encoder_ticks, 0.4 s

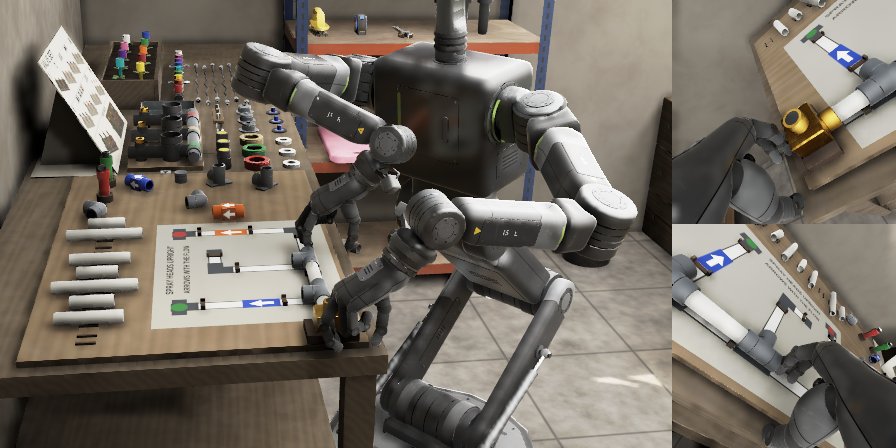R joints 109 -1 -104 105 83 -109 141, 389 10 895, -8 -12 -99, 75 -66 2, 57, tips 14 11 124, 28 82 125, 6 83 126, -10 40 66, -22 39 59. L joints 76 49 -62 81 82 -63 -11, 609 267 886, 1 0 -100, -80 60 -1, 44, tips 15 -17 124, 27 -76 125, 7 -76 125, -10 -40 66, -21 -39 60. Torso joints 226. Base. Camera 1534 1038 1571, -69 -61 -38, -67 74 2
3291,2037,868,3240,2993,813,3651,57,14,11,124,28,82,125,6,83,126,-10,40,66,-22,39,59,2916,2610,1340,2969,2975,1328,1922,44,15,-17,124,27,-76,125,7,-76,125,-10,-40,66,-21,-39,60,226,0,0,2048

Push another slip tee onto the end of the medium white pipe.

3334,2048,832,3277,3023,872,3649,55,14,10,124,35,81,125,6,82,126,-10,40,66,-21,39,59,2920,2599,1344,2932,3000,1318,1874,42,15,-18,124,28,-73,125,7,-76,125,-10,-40,66,-21,-39,60,227,0,0,2048
